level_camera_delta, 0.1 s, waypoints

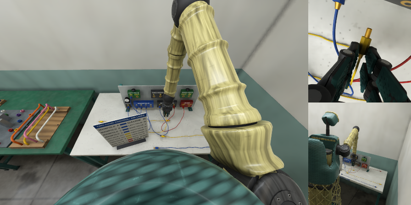R 105 759 529, 0 100 7, 100 0 1, 14. Base. Head -16 49. Camera 872, 0 75 66, 100 0 0

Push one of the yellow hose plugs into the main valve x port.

R493499534500501500486 B500500500
